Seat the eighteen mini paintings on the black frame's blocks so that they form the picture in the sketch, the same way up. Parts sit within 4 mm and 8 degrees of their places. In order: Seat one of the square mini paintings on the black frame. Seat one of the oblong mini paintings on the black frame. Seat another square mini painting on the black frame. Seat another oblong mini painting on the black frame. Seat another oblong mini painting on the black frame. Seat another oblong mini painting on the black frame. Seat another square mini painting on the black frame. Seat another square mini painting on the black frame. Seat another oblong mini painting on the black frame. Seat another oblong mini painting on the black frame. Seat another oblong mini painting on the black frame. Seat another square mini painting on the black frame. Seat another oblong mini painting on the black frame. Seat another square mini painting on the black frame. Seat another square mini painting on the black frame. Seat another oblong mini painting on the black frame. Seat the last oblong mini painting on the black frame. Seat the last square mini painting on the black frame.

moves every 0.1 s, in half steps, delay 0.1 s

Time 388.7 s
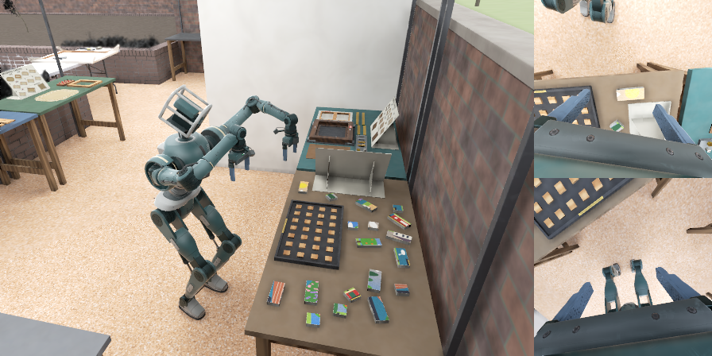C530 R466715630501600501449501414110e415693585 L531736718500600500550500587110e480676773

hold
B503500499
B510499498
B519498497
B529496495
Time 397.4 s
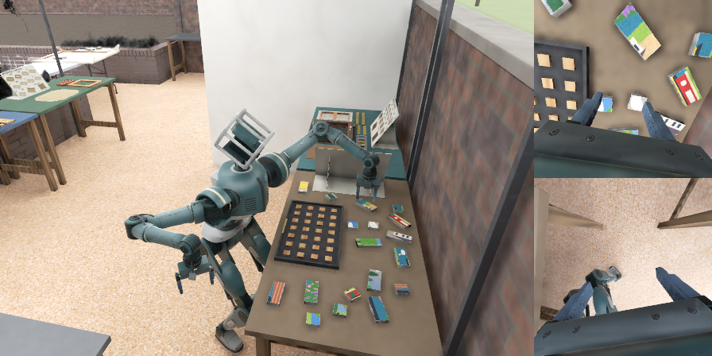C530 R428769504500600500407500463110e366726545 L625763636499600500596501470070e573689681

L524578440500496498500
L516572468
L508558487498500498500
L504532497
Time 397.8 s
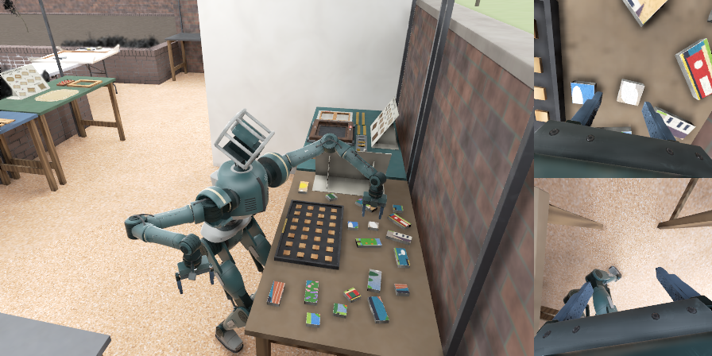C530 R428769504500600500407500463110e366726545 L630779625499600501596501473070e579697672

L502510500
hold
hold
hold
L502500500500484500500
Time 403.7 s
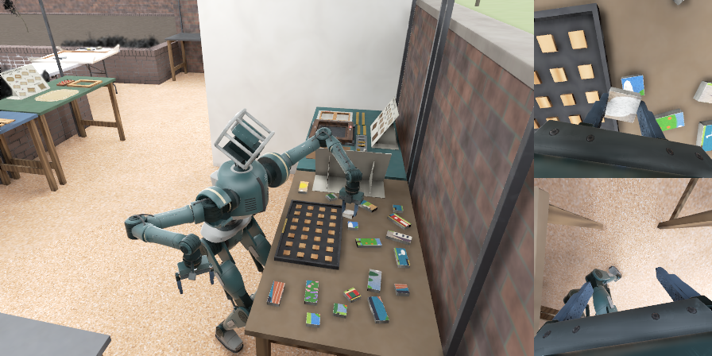C530 R428769504500600500407500463110e366726545 L598771626500600500574500433049e573696694

L448500503500590500500
L448500501502592500500
L448502503502590500500
L452506503500580500500
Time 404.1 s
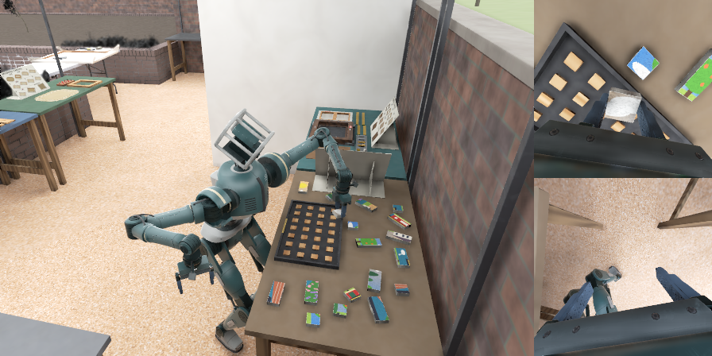C530 R428769504500600500407500463110e366726545 L586771627501600500515500401049e572698698

L460514502500568502500
L474530502500546502500
L486542500500524500500
L494530501498510500500
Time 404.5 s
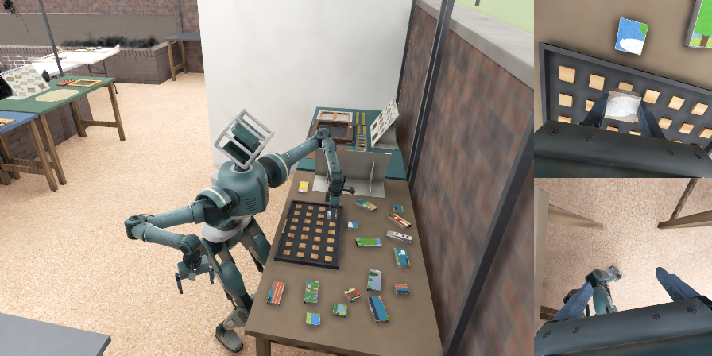C530 R428769504500600500407500463110e366726545 L580777627500600500479500402049e573700698

L498510500
hold
hold
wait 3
L509504495
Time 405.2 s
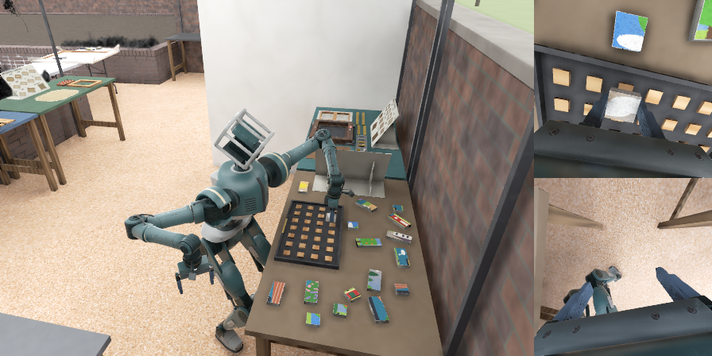C530 R428769504500600500407500463110e366726545 L580778627500600500478500403049e573700698

L517510492
L513524494
L504536497
L500534500
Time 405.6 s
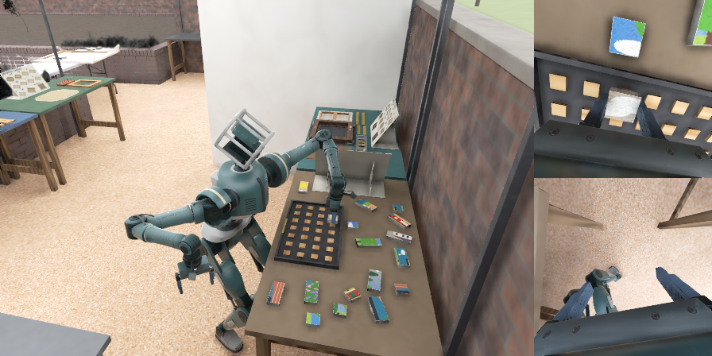C530 R428769504500600500407500463110e366726545 L582782626500600500478500403049e575701695

L500526500
L500520500500498500500
L500516500
L500510500
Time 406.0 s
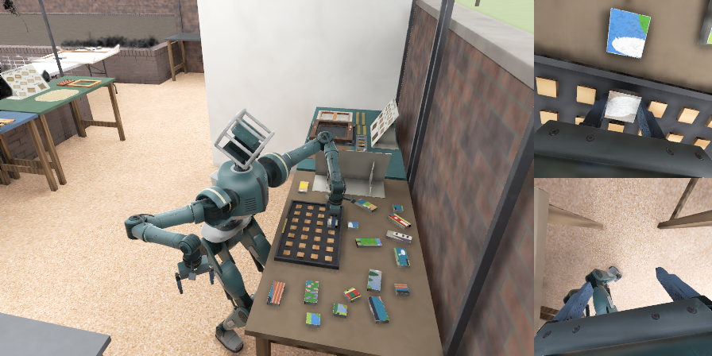C530 R428769504500600500407500463110e366726545 L582788626500600500478500402049e576702694

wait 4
L500500500500500500500
hold
hold
hold
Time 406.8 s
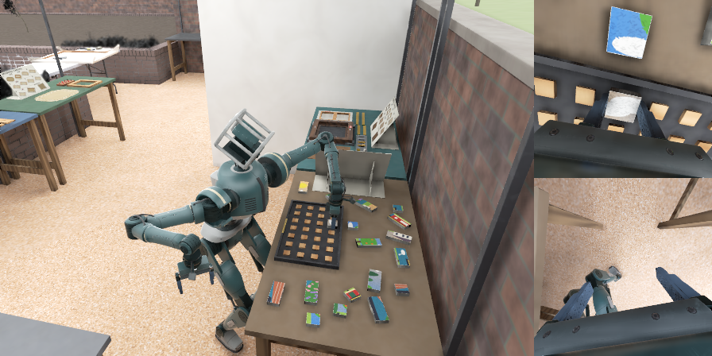C530 R428769504500600500407500463110e366726545 L582788626501600500479500402049e576702694

L500500500500500500510
L500500500500500500505
hold
hold
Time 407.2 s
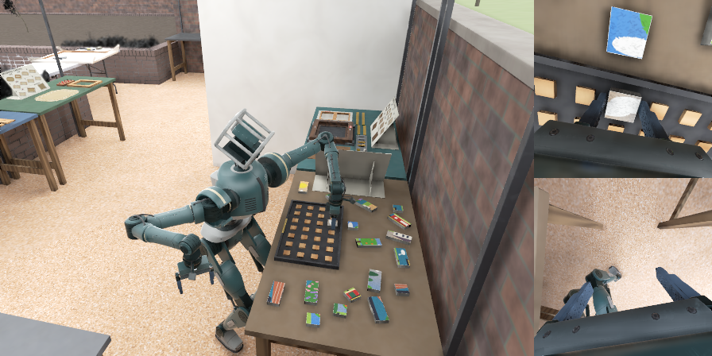C530 R428769504500600500407500463110e366726545 L582788626501600500478500402054e576702694

L500494500
L500476500
L502454502500498500500
L507434507500490500500
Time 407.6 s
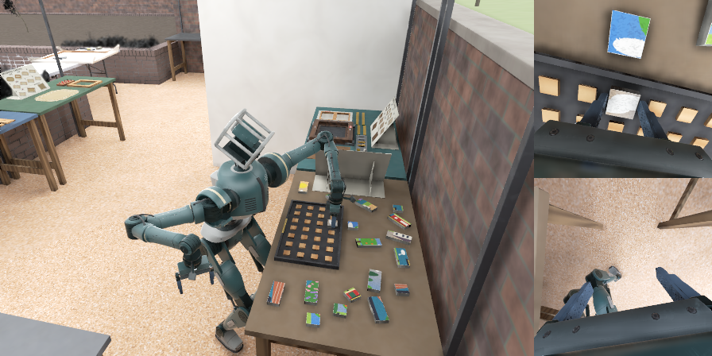C530 R428769504500600500407500463110e366726545 L582783626501600500479500402054e574700695

L523432517500472498500
L549454536499442494500
L568480551501418492516
L576496556503410492500
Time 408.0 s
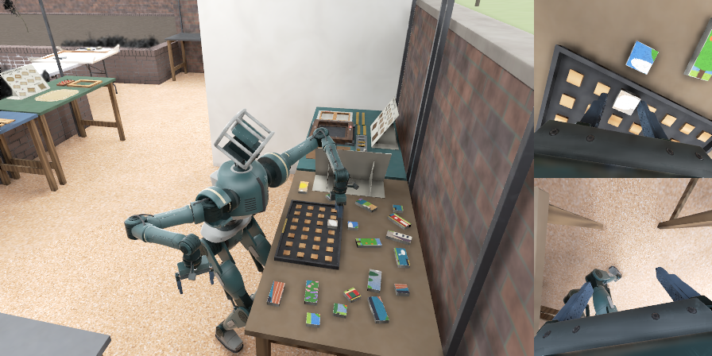C530 R428769504500600500407500463110e366726545 L592772633504600501518500402056e570700703

L576500556505408491500e494512517
L577500558505406493500
L575500560507406493500
L575500558509406493500
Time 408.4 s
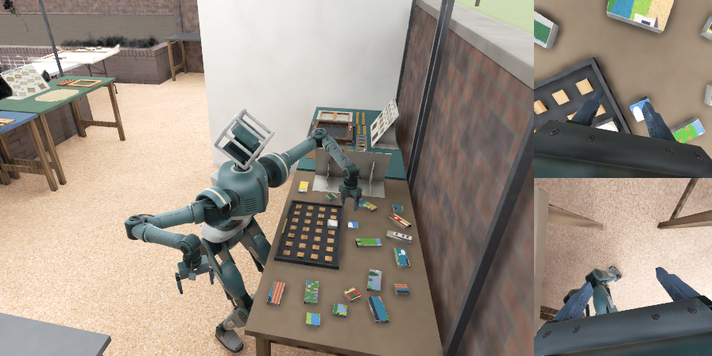C530 R428769504500600500407500463110e366726545 L608772646506599508578500437070e569701705

L573500559509406495500
L571500559510408499500
L571500557510408499500
L570500555510408501500
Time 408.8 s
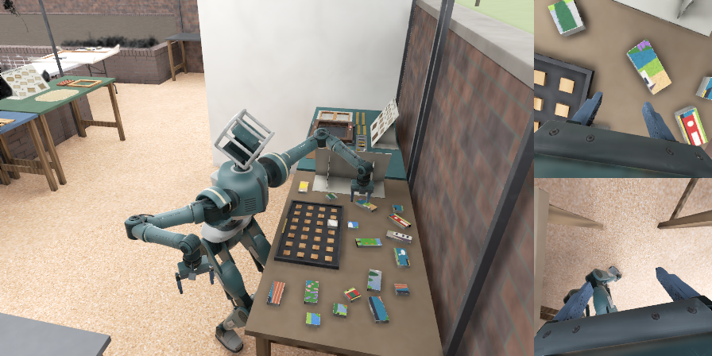C530 R428769504500600500407500463110e366726545 L624772658499598518600501503070e572700699

L566506553508412501500
L557518547508422501500
L545532536506440501500
L527544518502466502500
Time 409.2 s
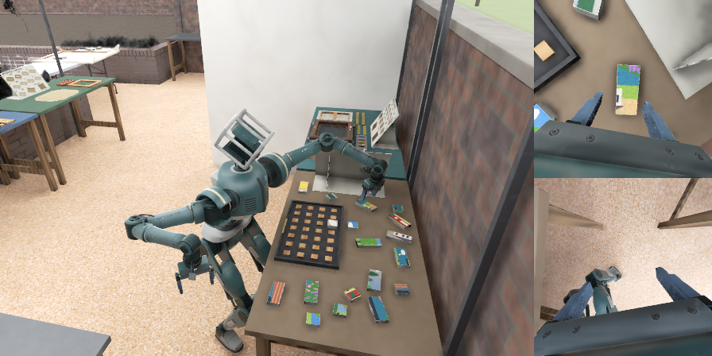C530 R428769504500600500407500463110e366726545 L636776668486597519582500557070e578704689

L511544509500488500500
L503524504
L500506500
hold
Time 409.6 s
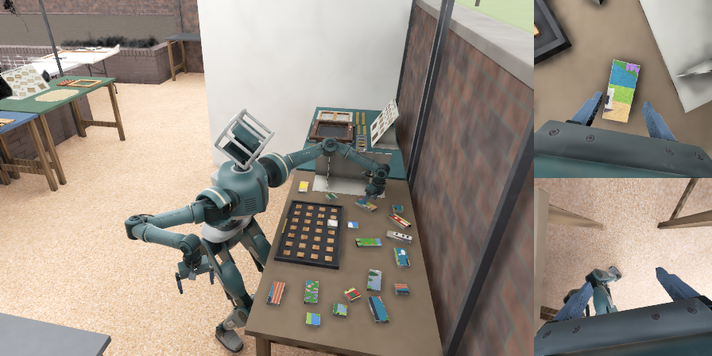C530 R428769504500600500407500463110e366726545 L637782670485597519579500561070e579707687

hold
hold
L490508501500498500500
L482516501
L486522502500498500500
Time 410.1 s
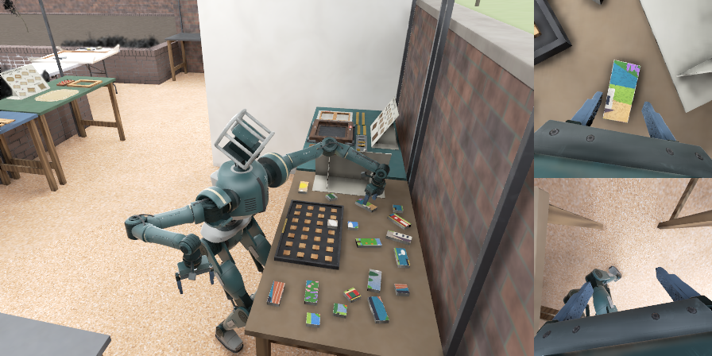C530 R428769504500600500407500463110e366726545 L636783670485597519578500562070e579707689

L496524501
L500524500
L500518498
hold
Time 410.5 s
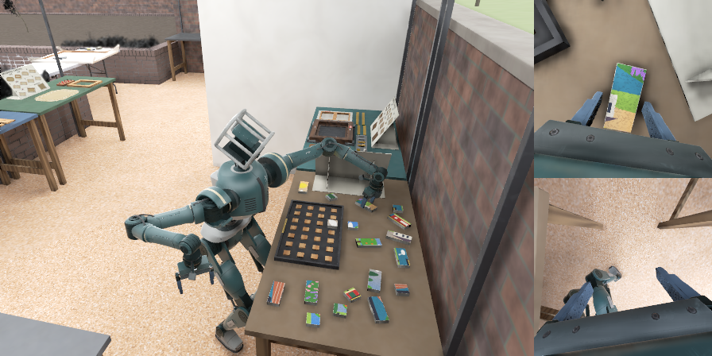C530 R428769504500600500407500463110e366726545 L635788670485597519578500562070e579708689

L500502500
hold
L500500500500500500473
hold
hold
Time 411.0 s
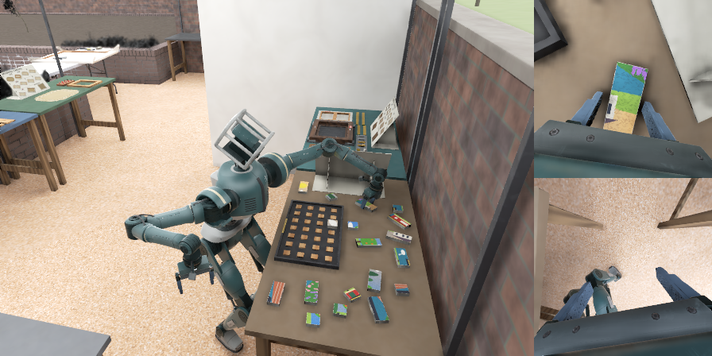C530 R428769504500600500407500463110e366726545 L635788670485597519578500562064e579708689

hold
hold
hold
hold
L500500500500500500492
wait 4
L500480500
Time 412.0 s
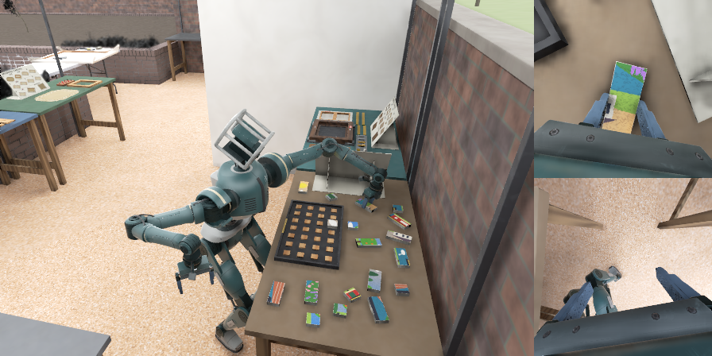C530 R428769504500600500407500463110e366726545 L635788670485597519578500562049e579708689

L500458500
L492436499500498500500
L477428495502494500500
L440442488502482500500
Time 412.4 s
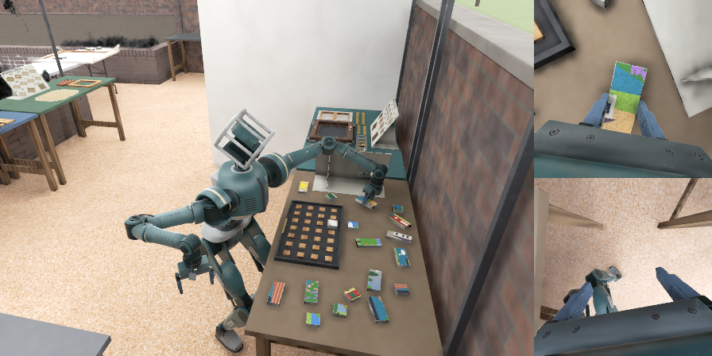C530 R428769504500600500407500463110e366726545 L634778669485597518577500563049e576703692

L402468481500470502500
L380488478500466502500
L372496481500464502500
L371500486500462502500
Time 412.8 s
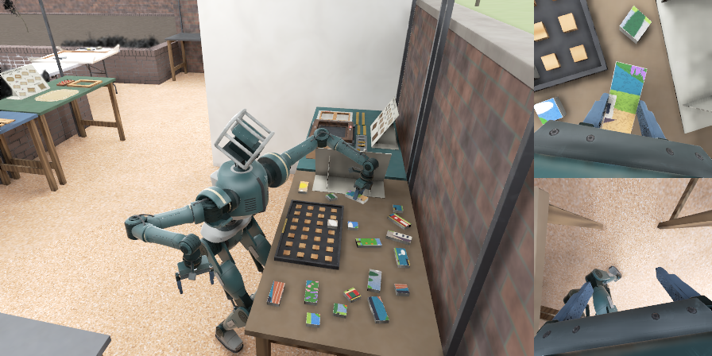C530 R428769504500600500407500463110e366726545 L613772665482597516563499578049e567701708

L375500489498462502500e458556578
L392500495500468502500e465572567
L411502498500474502500e475590550
L421502497500478502500
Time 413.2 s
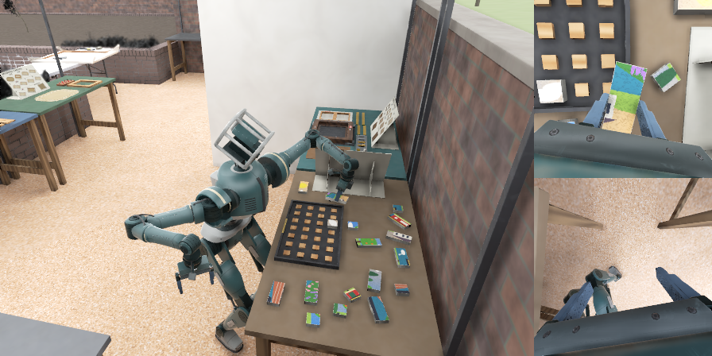C530 R428769504500600500407500463110e366725545 L588772663479597510541499591049e560716723

L418510493498476502500e482654519
R506494503 L505502503500500500500
hold
hold
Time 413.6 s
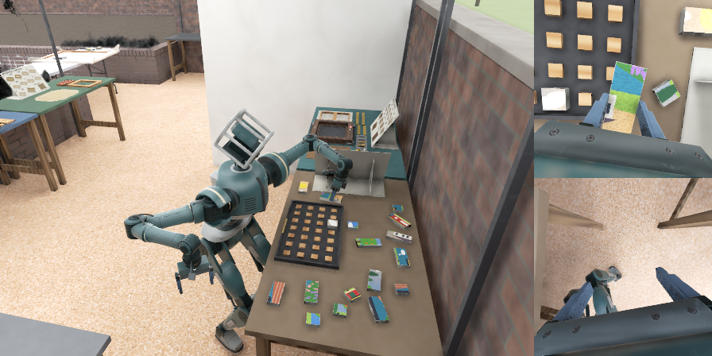C530 R427769504500600501407500463110e366725545 L585770663480598510538498592049e559717723

hold
L500506502
L502502502500500500500
Le500490498
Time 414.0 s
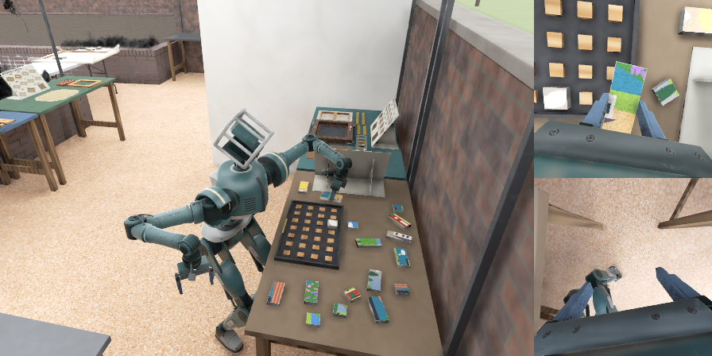C530 R427769504500600501407501463110e366725545 L585770663481598511538498592049e559717723

Le498482498
hold
hold
hold
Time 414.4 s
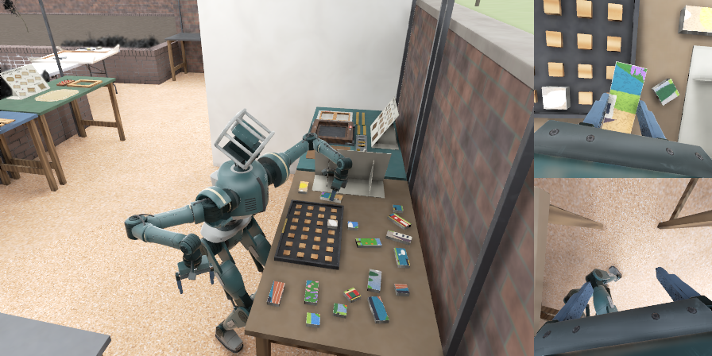C530 R428769504500600500407500463110e366726545 L585770663481598510538498592049e559715723

hold
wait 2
Le495468497
Le492438489
Le490428485
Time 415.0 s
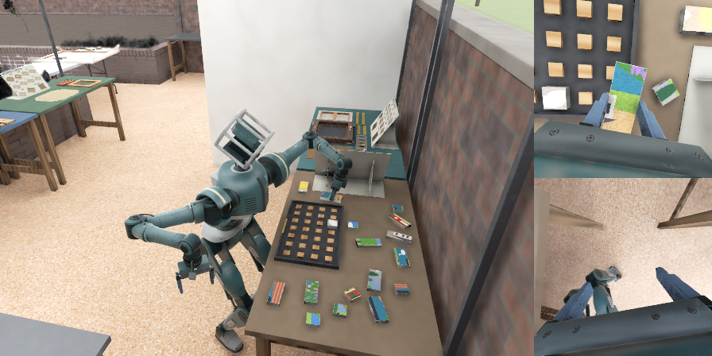C530 R428769504500600500407500463110e366725545 L585770663481598510538498592049e558708722

L500500498e489428479
Le488426473
Le490430469
L500500500e489434465
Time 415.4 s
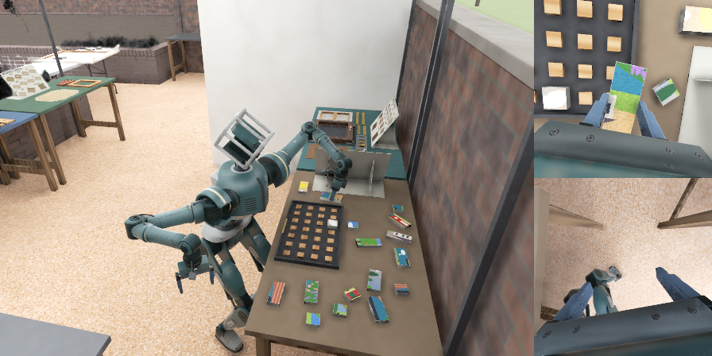C530 R428769504500600500407500463110e366725545 L585770663481598510538498592049e556693717

Le492454473
hold
hold
L482510499500496502500
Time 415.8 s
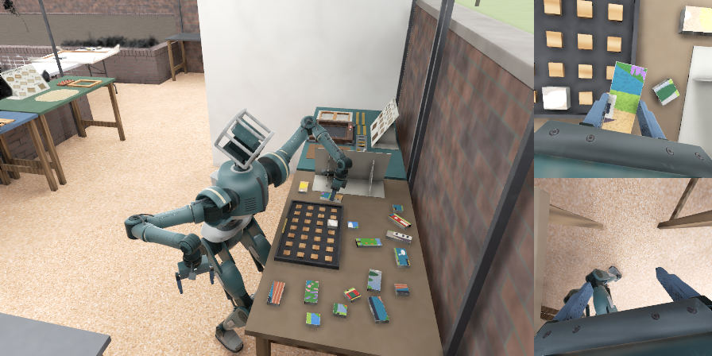C530 R428769504500600500407500463110e366725545 L585770663481598510538498592049e555687713

L461520497498490502500
L445530496498484502500
L437534497499482504500
L439532496499482504500
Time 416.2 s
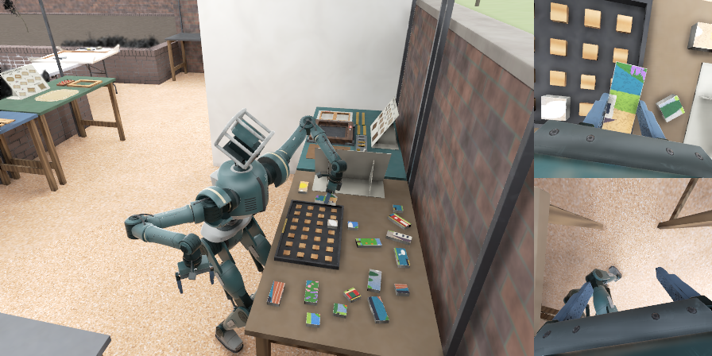C530 R428769504500600500407500463110e366725545 L574776662478597507529499596049e553687716

L451526497498486502500
L473514498500492502500e495492497
L492504499e499494494
hold
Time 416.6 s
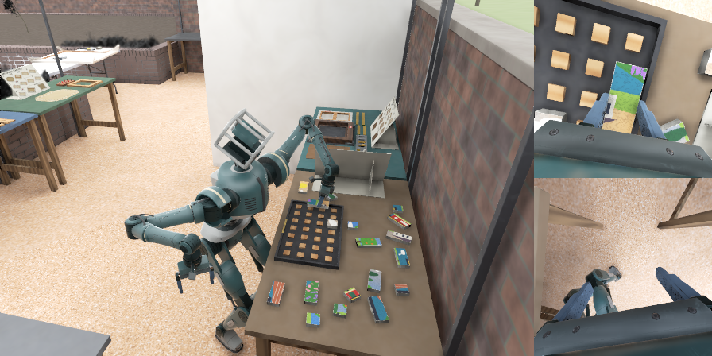C530 R428769504500600500407500463110e366726545 L568780662476597506522500598049e552686716

hold
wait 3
L492502499
L486506500
L488512502
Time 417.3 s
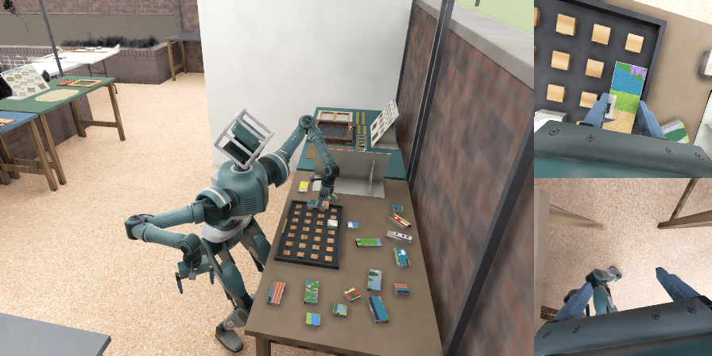C530 R428769504500600500407500463110e366726545 L567780662476597506522500598049e552686716

L496516501
L500520500
L500522500
L500520500
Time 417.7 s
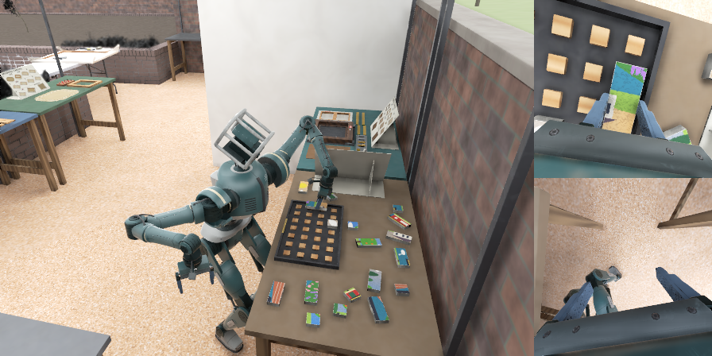C530 R428769504500600500407500463110e366726545 L566784662476597506522500598049e554688715

L500516500
hold
L500502500
hold
